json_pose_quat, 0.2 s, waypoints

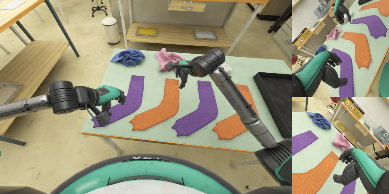R 458 -156 942, -1 -1 -100, 100 4 -1, 52, tips 15 13 124, 21 80 125, 4 80 126, -12 81 122, -27 83 109. L 322 121 936, 0 0 -100, -82 57 0, 52, tips 15 -13 124, 21 -80 125, 4 -80 125, -12 -81 122, -27 -83 109. Base. Head 0 54. Camera 93 0 1370, 54 0 -84, 0 -100 0
{"right": {"position": [0.458, -0.156, 0.942], "rotation": [0.000, -0.694, -0.720, 0.004], "gripper": 0.052, "thumb": [0.015, 0.013, 0.124], "index": [0.021, 0.080, 0.125], "middle": [0.004, 0.080, 0.126], "ring": [-0.012, 0.081, 0.122], "little": [-0.027, 0.083, 0.109]}, "left": {"position": [0.322, 0.121, 0.936], "rotation": [0.000, 0.465, -0.885, -0.002], "gripper": 0.052, "thumb": [0.015, -0.013, 0.124], "index": [0.021, -0.080, 0.125], "middle": [0.004, -0.080, 0.125], "ring": [-0.012, -0.081, 0.122], "little": [-0.027, -0.083, 0.109]}, "base": [0.000, 0.000, 0.000], "head": [0.000, 0.949]}

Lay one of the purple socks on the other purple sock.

{"right": {"position": [0.484, -0.115, 0.941], "rotation": [0.000, -0.694, -0.720, 0.001], "thumb": [0.015, 0.014, 0.124], "middle": [0.004, 0.080, 0.125], "little": [-0.027, 0.082, 0.109]}, "left": {"position": [0.320, 0.142, 0.933], "rotation": [0.002, 0.422, -0.907, 0.002]}}
